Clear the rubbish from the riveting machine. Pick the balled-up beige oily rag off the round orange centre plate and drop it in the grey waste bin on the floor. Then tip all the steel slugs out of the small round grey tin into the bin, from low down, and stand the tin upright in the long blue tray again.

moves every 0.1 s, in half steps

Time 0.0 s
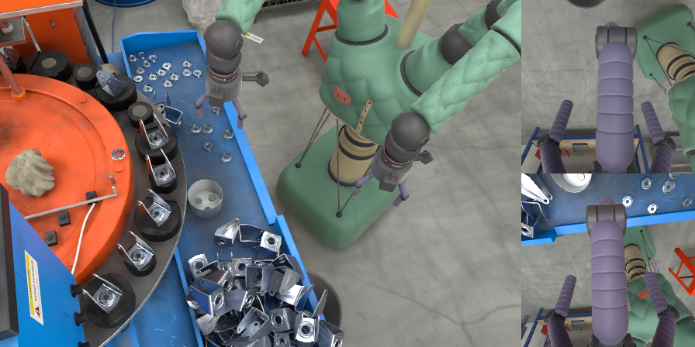C558 R493727435500600500429500570102e533646511 L590743394500600500429500570102e647633439

R500496503500500500460 L500496503
R499496502499498502460
R494496498499494504460
R487494491498486509460
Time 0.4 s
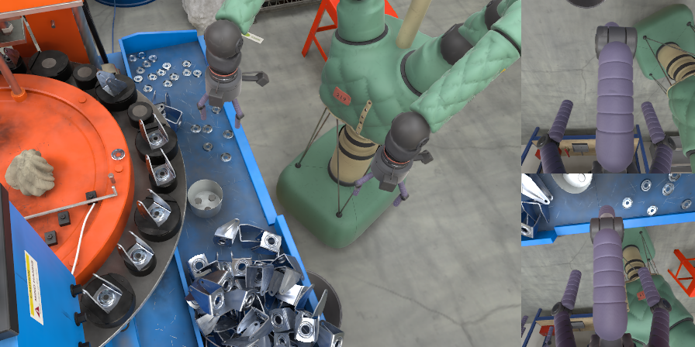C558 R493727435499600500427499569078e533646511 L590743394500600500429500570102e647633439

R478492483498478514460
R466490476497468521462
R457488468496458529500
R448486460494450534500
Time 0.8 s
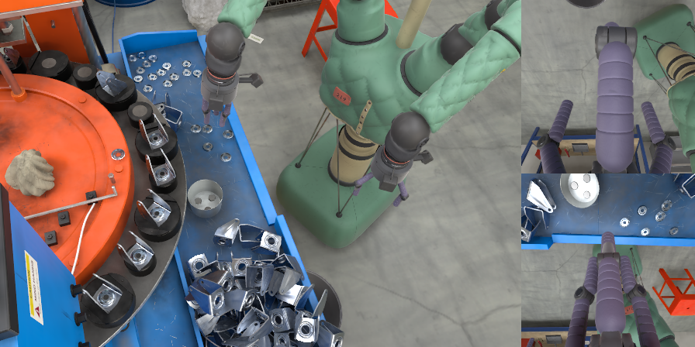C558 R487726430487599497417491555030e534646509 L590743394500600500429500570102e647633439

R443486456494446537500
R441484455497444540500
R439484455500442540500
R440484453501442541500
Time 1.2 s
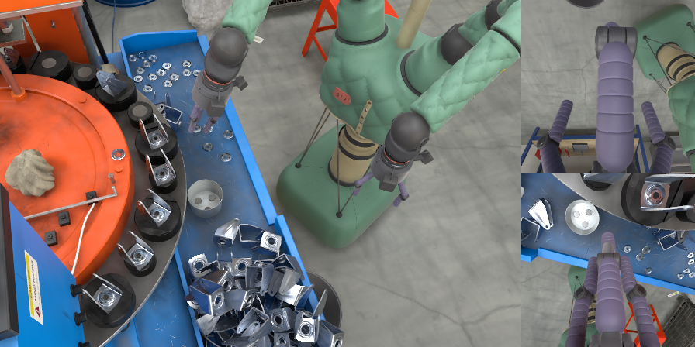C558 R477724422469594489408473527030e534647507 L590743394500600500429500570102e647633439

R440486453503442539500
R440488453506444539500
R440490453507444541500
R439492455511444542500
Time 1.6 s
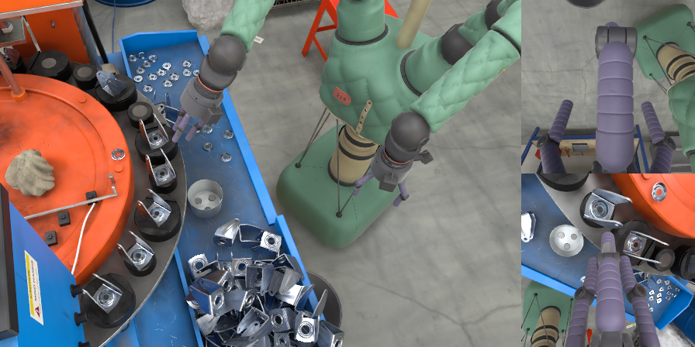C558 R468722414454586479412452496030e534650504 L590743394500600500429500570102e647633439

R440496453513446543500
R440500453516446543500
R440500453516448543500
R440502453517448544500
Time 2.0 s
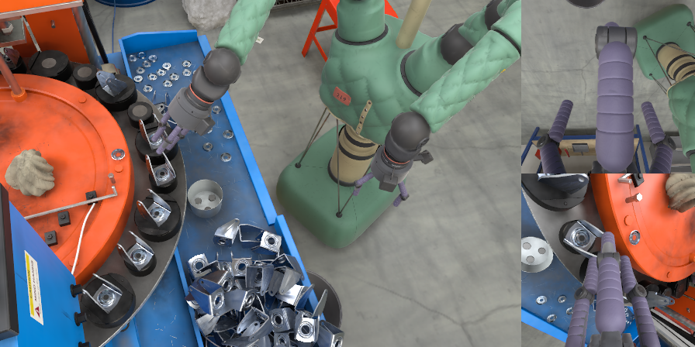C558 R459723407444578472428437470030e532655501 L590743394500600500429500570102e647633439

R440500453517448544500
R443504456520448544500
R445508457520450544500
R448518463521452542500
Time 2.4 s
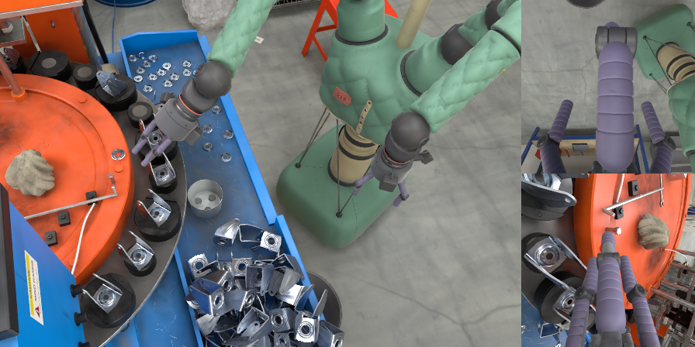C558 R448724398435566461461428443030e529661498 L590743394500600500429500570102e647633439

R454526465523454541500
R460528473523458538500
R469530478521464531500
R478524486516474524500
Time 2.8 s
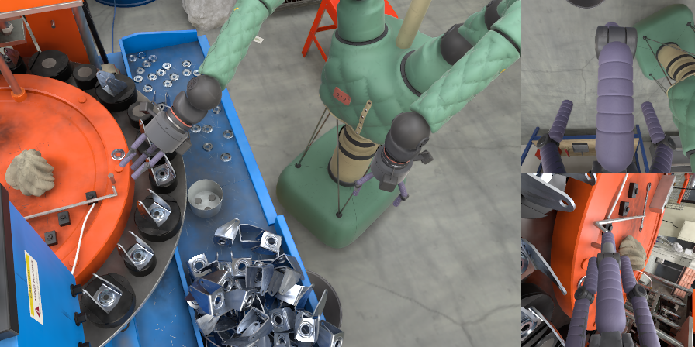C558 R442729393433558453490431428030e526669495 L590743394500600500429500570102e647633439

R485516493512482516500
R493508499
R497502500
R502500501500498503500
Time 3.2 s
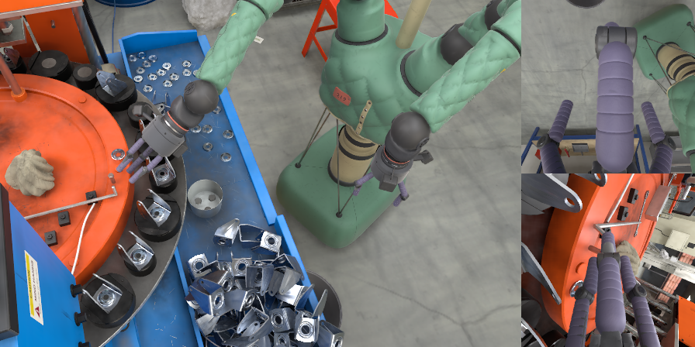C558 R441731392433556452498434425030e525672494 L590743394500600500429500570102e647633439

hold
hold
R502496504
hold
hold
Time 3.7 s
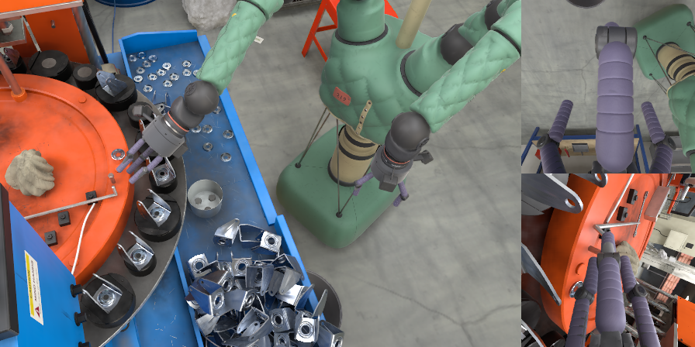C558 R441731392432556452499434425030e525672494 L590743394500600500429500570102e647633439

hold
R503496505
R502494507
hold
hold
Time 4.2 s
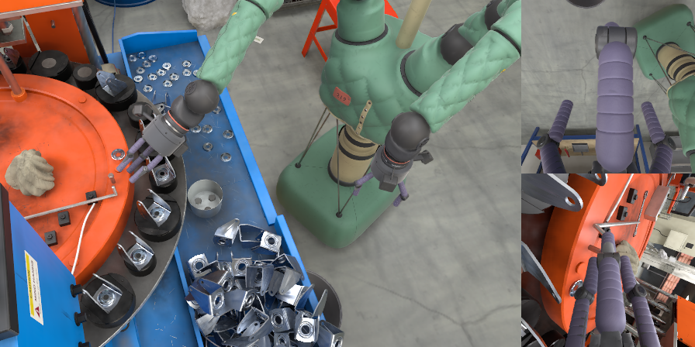C558 R441731393432556452499434425030e525671494 L590743394500600500429500570102e647633439

R502496504
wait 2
R499502502500500500494
R494508498
R487518491500498500500
R481526486502498501500
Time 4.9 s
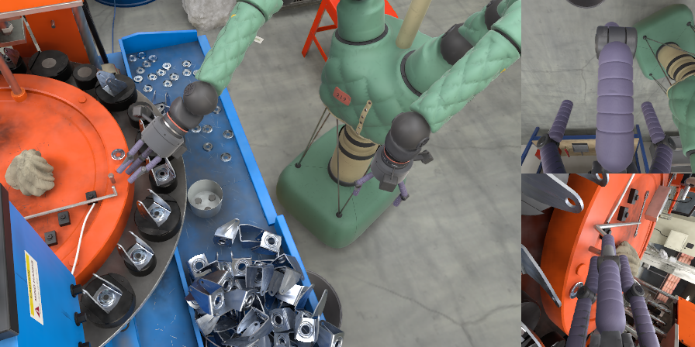C558 R440732392433556452499434425024e525673494 L590743394500600500429500570102e647633439

R475530483502498501500
R472530481
R470528482
R472524484
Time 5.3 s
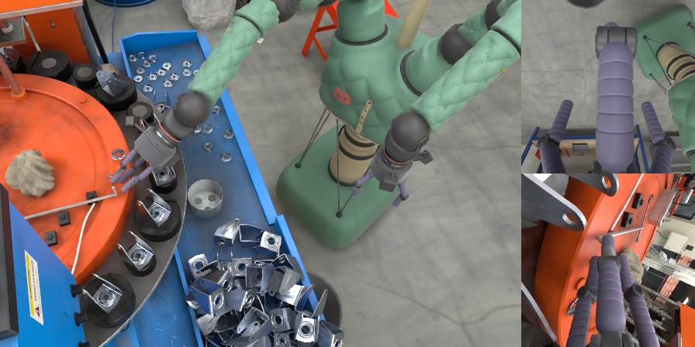C558 R436737389433556452500434424024e524684489 L590743394500600500429500570102e647633439

R479518487
R487510491
R494504498
R497502500500498500500
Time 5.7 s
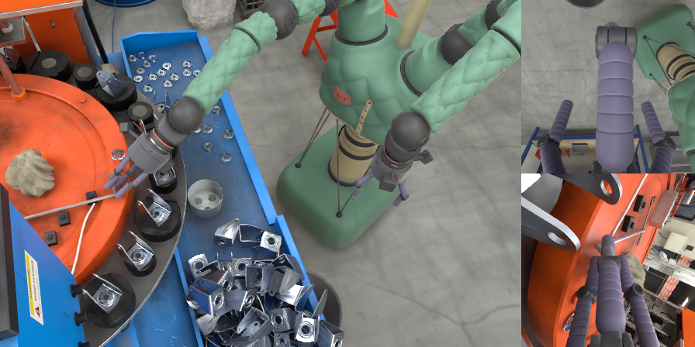C558 R432740386433556452500434424024e524693486 L590743394500600500429500570102e647633439

hold
hold
hold
hold
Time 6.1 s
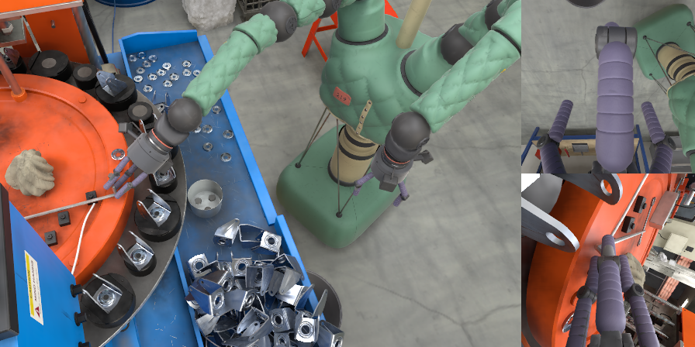C558 R432740386433556451500435424024e524694485 L590743394500600500429500570102e647633439

R502500504500500500476
hold
hold
hold
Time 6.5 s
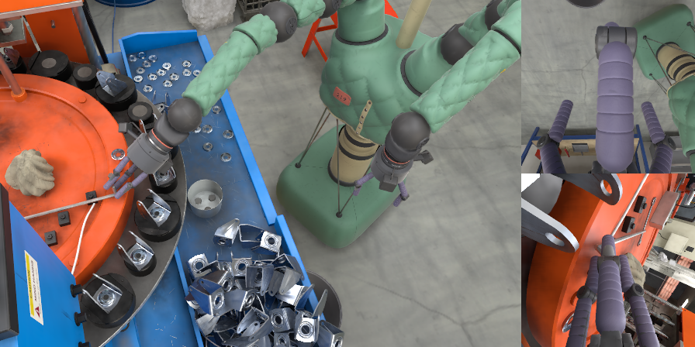C558 R432740386433557452500435424022e525695485 L590743394500600500429500570102e647633439

hold
hold
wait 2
R503494505
R503486505
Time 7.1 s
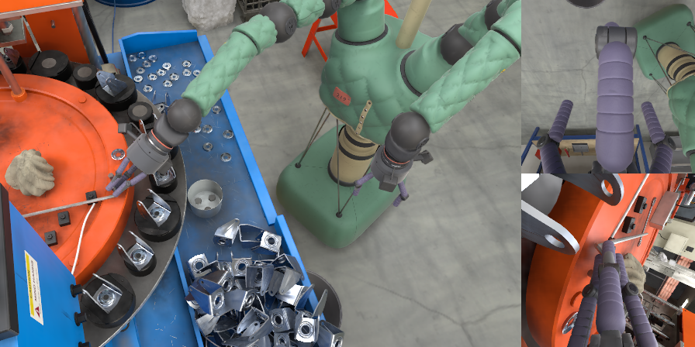C558 R432740386433557451500435424011e524695485 L590743394500600500429500570102e647633439

R505472507
R505454507
R505448507
R505456507
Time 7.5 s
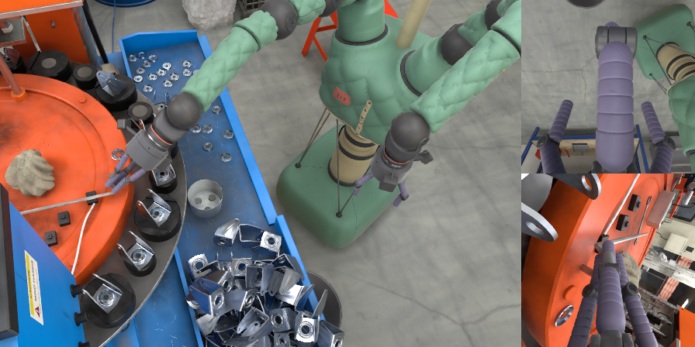C558 R432735386433557452500435424011e525692486 L590743394500600500429500570102e647633439

R503470505499500502500
R503482505
hold
hold
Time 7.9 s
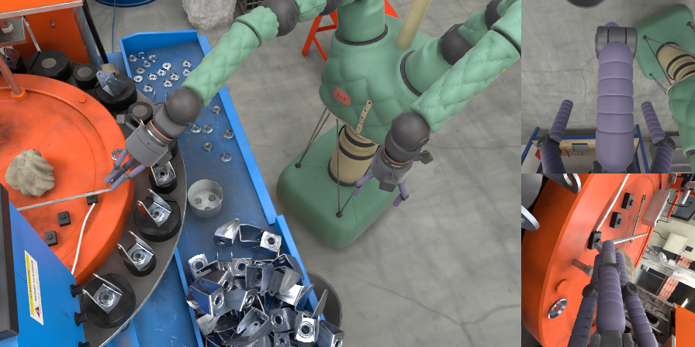C558 R432732386433557451500435424011e525690486 L590743394500600500429500570102e647633439

hold
hold
R503494503496502499500
R507490501493504496500
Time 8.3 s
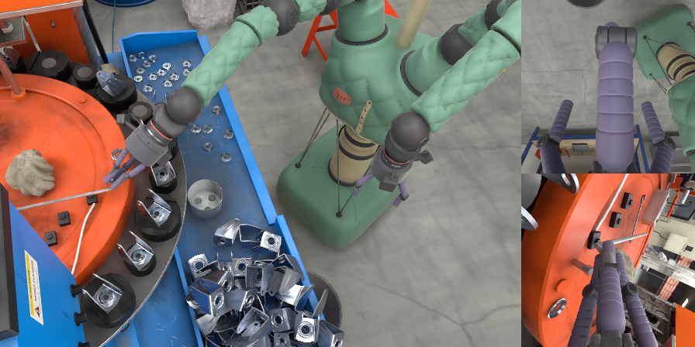C558 R432732386433556451499434425011e525689486 L590743394500600500429500570102e647633439

R511486496488508492500
R517478493482512490500
R522474490476518485500
R525470487472520481500
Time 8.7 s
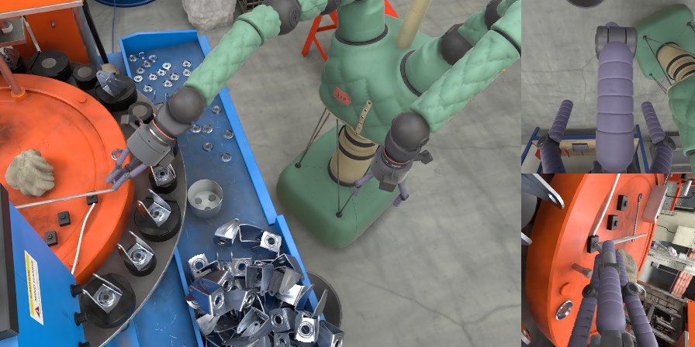C558 R434730384433556451491429431011e526688486 L590743394500600500429500570102e647633439

R526468485469522478500
R526468485466522478500
R526474485465524480500
R523482486465524480500
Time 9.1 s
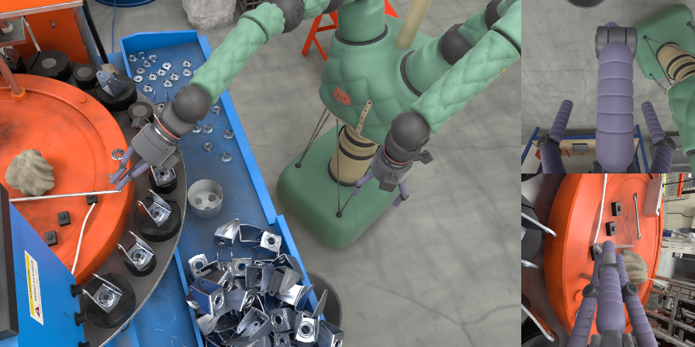C558 R438725381434555449472418449010e528686485 L590743394500600500429500570102e647633439

R523492486465524483500
R520500489466526484500
R515504497469528487500
R509504508474532491500
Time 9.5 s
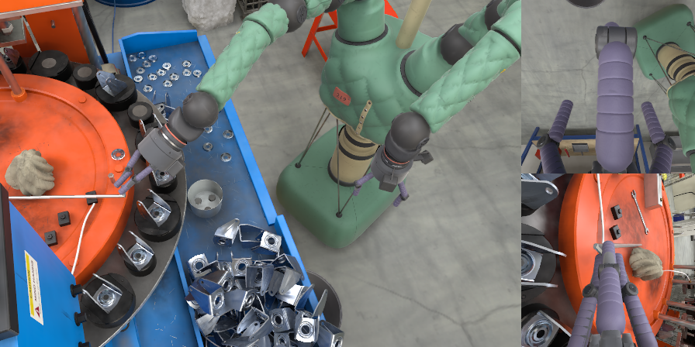C558 R441725379431551449459414469010e529685484 L590743394500600500429500570102e647633439

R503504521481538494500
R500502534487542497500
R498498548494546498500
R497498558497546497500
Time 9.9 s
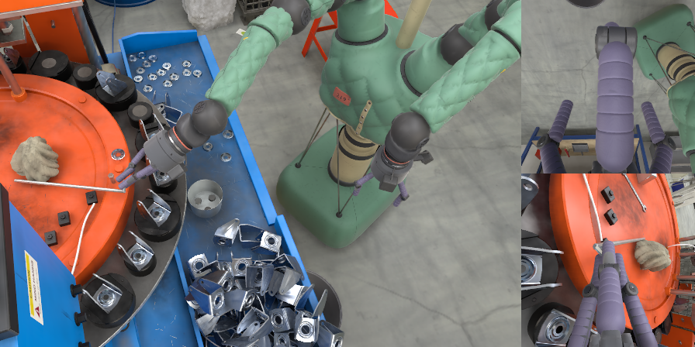C558 R440726383422549462452413485010e531685482 L590743394500600500429500570102e647633439

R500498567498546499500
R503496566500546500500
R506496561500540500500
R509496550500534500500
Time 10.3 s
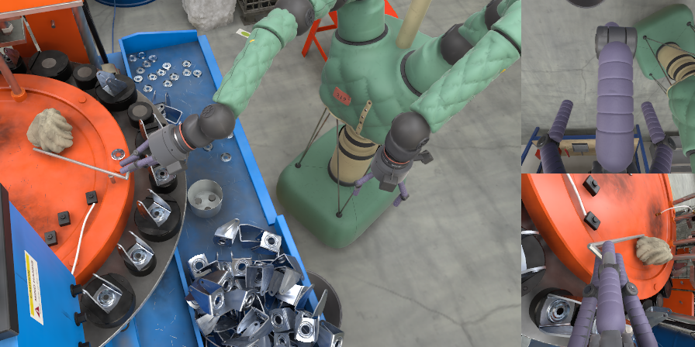C558 R440726393415550482450413497002e533685481 L590743394500600500429500570102e647633439

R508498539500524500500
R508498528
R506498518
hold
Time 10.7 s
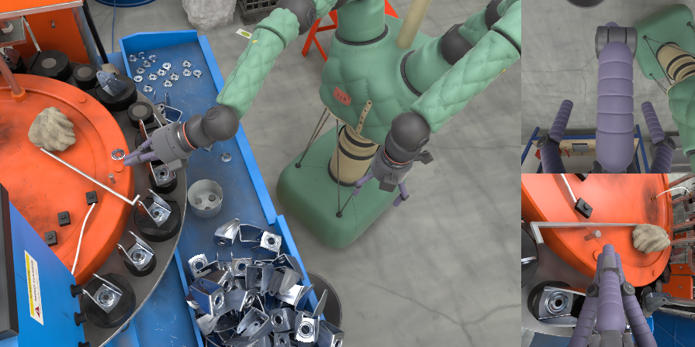C558 R441726396414550489450413502002e534684481 L590743394500600500429500570102e647633439

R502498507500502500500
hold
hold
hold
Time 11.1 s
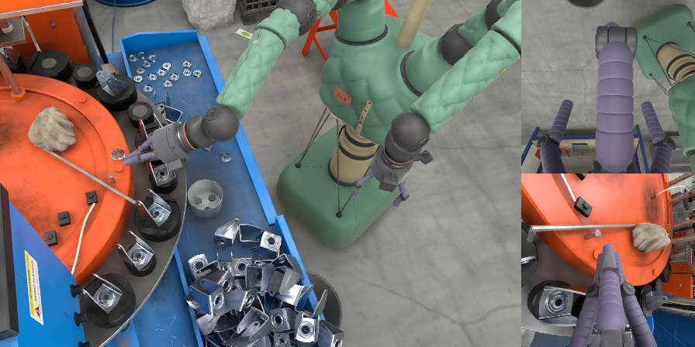C558 R441726397414550489450413502002e534684481 L590743394500600500429500570102e647633439

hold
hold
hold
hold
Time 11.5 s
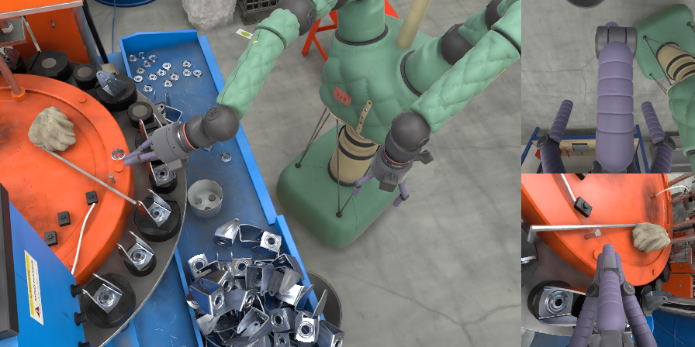C558 R441726397414550489450413502002e534684480 L590743394500600500429500570102e647633439

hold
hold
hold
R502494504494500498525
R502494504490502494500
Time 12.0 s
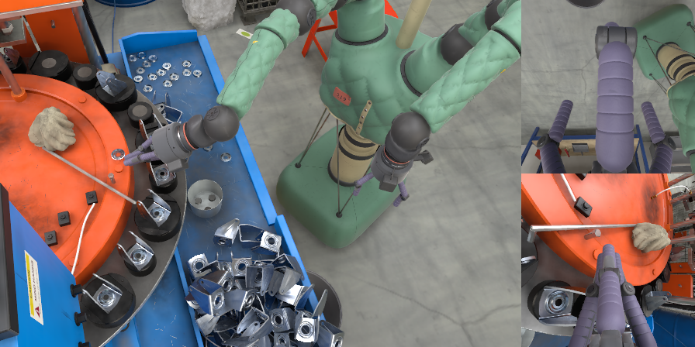C558 R441726397414550489450414502002e534684481 L590743394500600500429500570102e647633439

R503490503478506486500
R502488501467508480500
R501482498457512473500
R501480498451512468500
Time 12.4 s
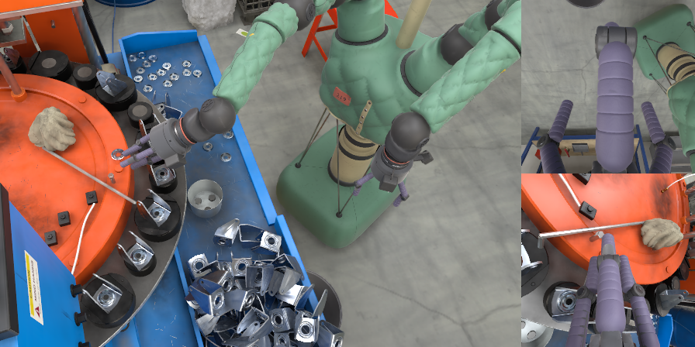C558 R441725396418556484442420517027e533681482 L590743394500600500429500570102e647633439

R503480497445514466500
R503478497442514463500
R505480497442514463500
R505480497443514461500
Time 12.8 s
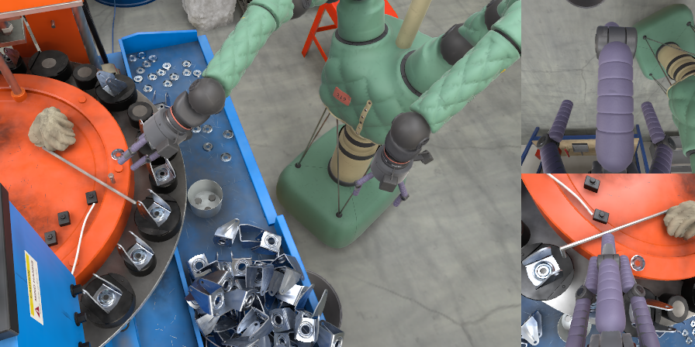C558 R442722395429564472431442544027e530675487 L590743394500600500429500570102e647633439

R507482498443516461500
R508488497445518460500
R511496496448520460500
R513504498450522457500
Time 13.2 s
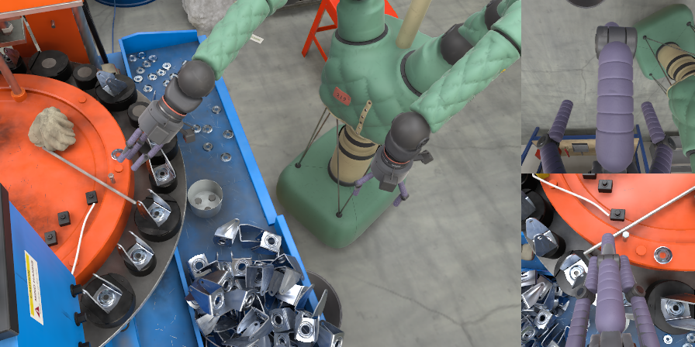C558 R443720394440568458427475564027e528671493 L590743394500600500429500570102e647633439

R515508497451522455500
R517510499451524455500
R517512499453524457500
R513514498454522458500
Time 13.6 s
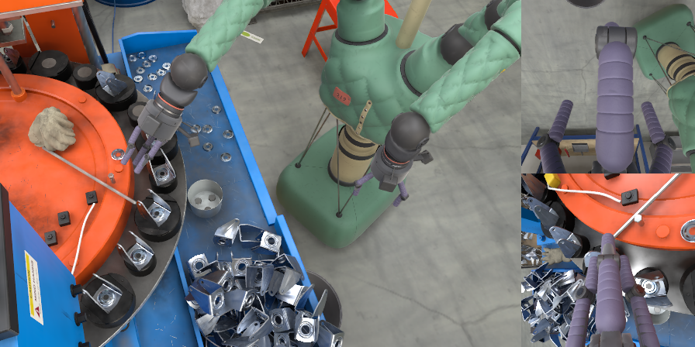C558 R445722393450569447435511575027e525668497 L590743394500600500429500570102e647633439

R509522492461520463500
R502530489470516471500
R496540483479510482500
R490548478488506490500
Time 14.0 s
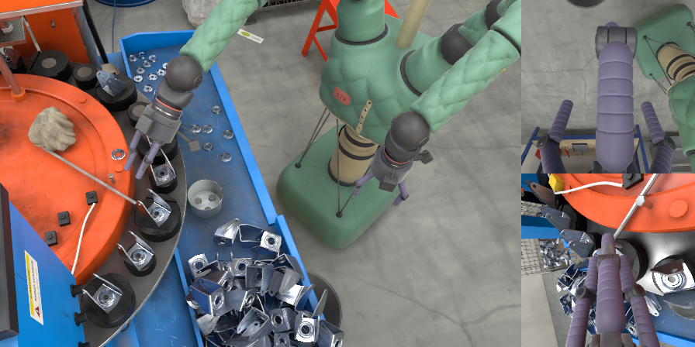C558 R446727391457566439447536577027e523670498 L590743394500600500429500570102e647633439

R486550477
R487548478
R490536484498500499500
R495522490
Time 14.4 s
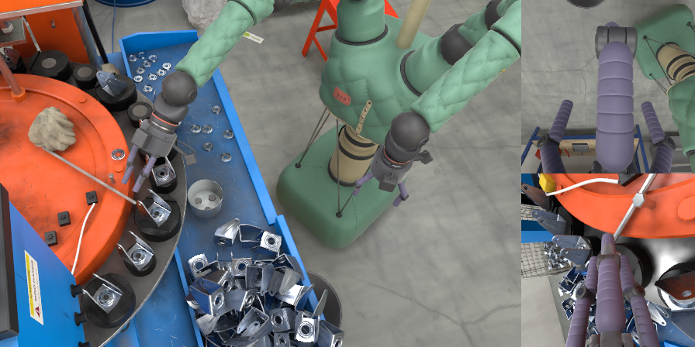C558 R443736387458566438449539576027e521680494 L590743394500600500429500570102e647633439

R497510497
hold
hold
hold
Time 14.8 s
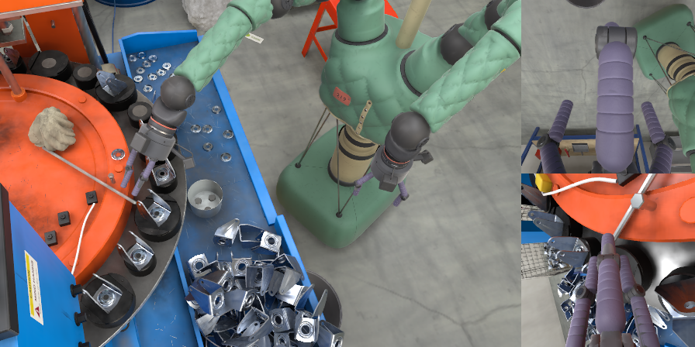C558 R443737386458566437449540576027e521682493 L590743394500600500429500570102e647633439

hold
R500498500497500503500
R498502496
R494510489493500505500
R490516484493502505500
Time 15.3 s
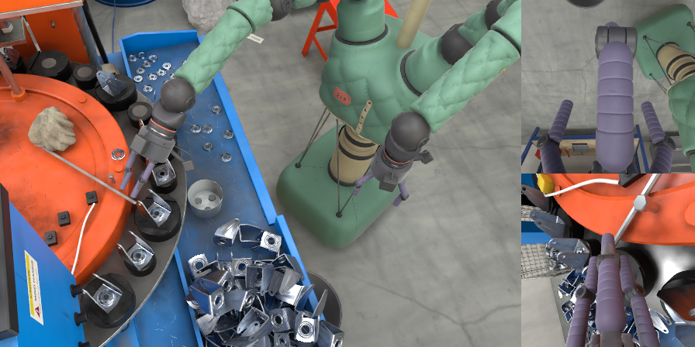C558 R442738385457564436448540575027e521683493 L590743394500600500429500570102e647633439

R487520481492502503500
R487518481495502503500
R489514485496500502500
R495510490
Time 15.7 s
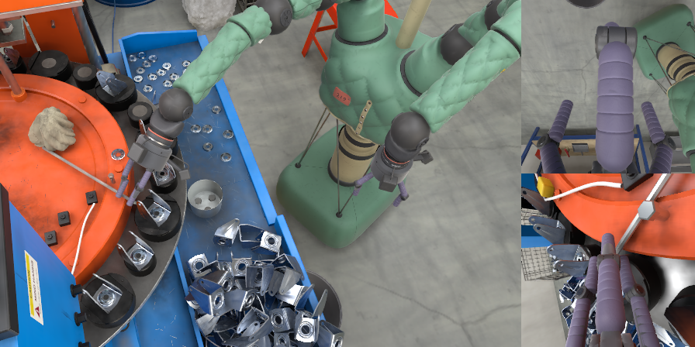C558 R440742381456561435448542575027e521692489 L590743394500600500429500570102e647633439

hold
R502500501
hold
R502498504499500502473
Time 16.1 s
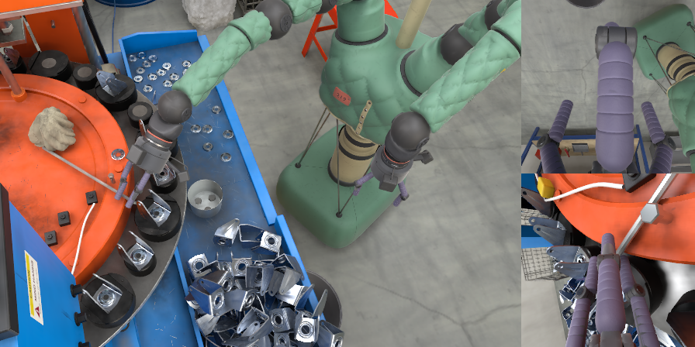C558 R439742380456561434448542574027e522695488 L590743394500600500429500570102e647633439

hold
hold
R503496505500500500500
hold
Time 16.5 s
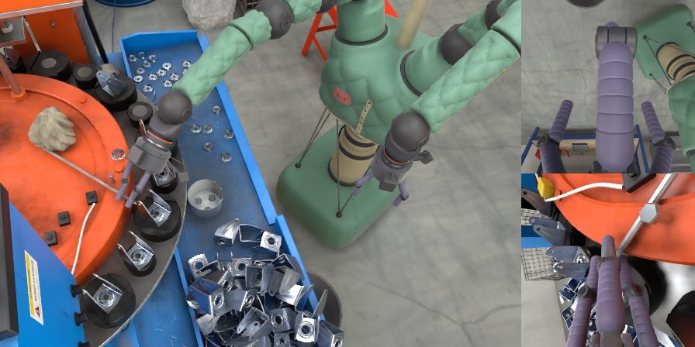C558 R439742380455560434448542574016e522694488 L590743394500600500429500570102e647633439

hold
hold
hold
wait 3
R502492504498500499500
